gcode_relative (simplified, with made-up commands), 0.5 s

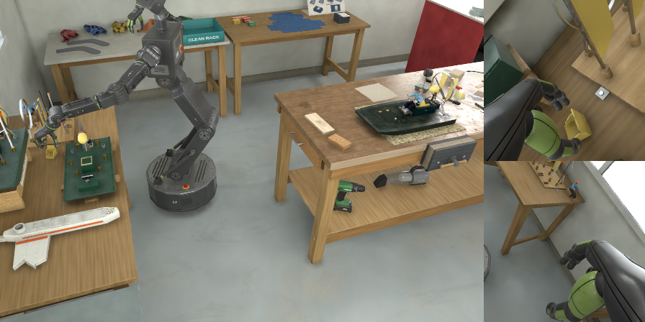R 303 -356 294, 0 1 -100, 58 82 1, 64, tips 15 7 124, 24 86 125, 6 87 126, -10 41 66, -21 39 59. L 468 675 59, 0 0 -100, -99 -11 0, 54, tips 15 -12 125, 24 -82 125, 7 -81 125, -10 -40 66, -22 -39 60. Base. Camera -663 2154 1231, 8 -78 -62, -99 -10 1

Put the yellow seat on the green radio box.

T1 G91 G1 X0.0 Y0.0 Z0.0 A0.0 B0.0 C0.0 S64.7
T2 G91 G1 X0.6 Y0.8 Z-29.0 A-0.4 B-0.4 C-0.6 S43.9
T2 M100 (thumb) -0.1 -4.5 0.0
T2 M100 (index) 0.0 5.2 0.0
T2 M100 (middle) 0.1 4.5 0.0
